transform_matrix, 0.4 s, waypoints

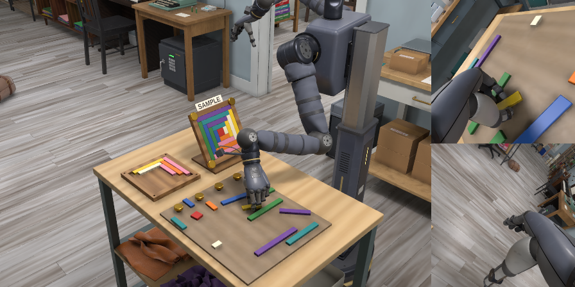R 438 53 341, 0 0 -100, 100 0 0, 96, tips 15 -12 123, 21 106 124, 4 106 125, -13 107 122, -28 104 102. L -45 628 24, 0 0 -100, 81 -58 0, 8, tips 16 -30 125, 16 -63 125, 7 -43 74, -10 -40 65, -22 -39 59. Base. Camera -774 1639 992, 57 -65 -51, -76 -65 -2
right matrix: 0.000 1.000 0.000 0.438 1.000 0.000 0.001 0.053 0.001 0.000 -1.000 0.341; gripper: 0.096; thumb: 0.015 -0.012 0.123; index: 0.021 0.106 0.124; middle: 0.004 0.106 0.125; ring: -0.013 0.107 0.122; little: -0.028 0.104 0.102
left matrix: 0.581 0.814 0.000 -0.045 0.814 -0.581 -0.003 0.628 -0.002 0.002 -1.000 0.024; gripper: 0.008; thumb: 0.016 -0.030 0.125; index: 0.016 -0.063 0.125; middle: 0.007 -0.043 0.074; ring: -0.010 -0.040 0.065; little: -0.022 -0.039 0.059
base: 0.000 0.000 0.000

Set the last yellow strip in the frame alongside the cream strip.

right matrix: 0.000 1.000 0.000 0.438 1.000 0.000 0.000 0.054 0.000 0.000 -1.000 0.341
left matrix: 0.602 0.799 0.000 -0.042 0.799 -0.602 -0.004 0.629 -0.003 0.002 -1.000 0.037; gripper: 0.000; thumb: 0.016 -0.037 0.123; index: 0.016 -0.058 0.124; middle: 0.007 -0.044 0.068; ring: -0.010 -0.040 0.061; little: -0.020 -0.039 0.055
